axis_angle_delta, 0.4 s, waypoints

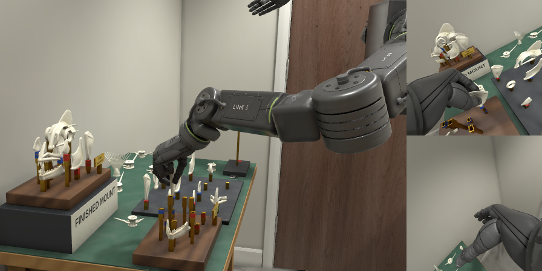R 426 -404 497, 72 45 -53, 47 -88 -11, 81, tips 13 -10 103, 18 89 104, 3 90 105, -11 90 102, -24 88 86. L 538 211 110, 1 -29 -96, -100 -5 0, 0, tips 12 -32 104, 20 -44 106, 5 -45 106, -9 -35 49, -18 -35 45. Base. Camera 306 1133 424, 17 -96 -22, -98 -19 3

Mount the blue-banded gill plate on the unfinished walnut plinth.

right position: 0.0 0.0 0.0; rotation: -0.33 -0.94 0.03 0.1
left position: 0.0 0.0 -1.2; rotation: -0.20 -0.71 0.68 1.3; thumb: 0.1 -0.6 -0.2; index: -0.1 0.3 -0.1; middle: 0.1 0.2 -0.2; ring: 0.0 0.0 0.0; little: 0.0 0.0 0.0
